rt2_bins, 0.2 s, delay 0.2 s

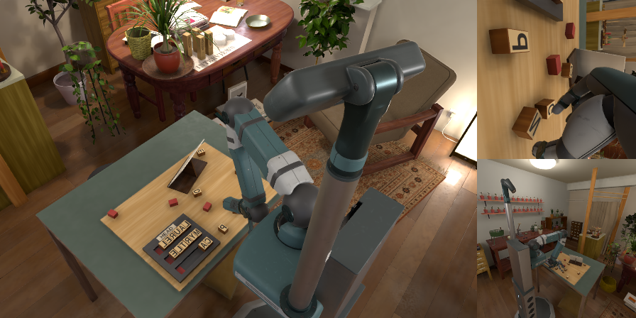R 394 -126 56, 25 -59 -77, 92 38 0, 29, tips 15 17 124, 15 77 126, 7 43 74. Base. Camera -179 559 1247, 45 -53 -72, -75 -66 3

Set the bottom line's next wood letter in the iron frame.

0 128 128 123 128 128 128 210 128 130 128 128 124 128 128 128 128 128 128 128
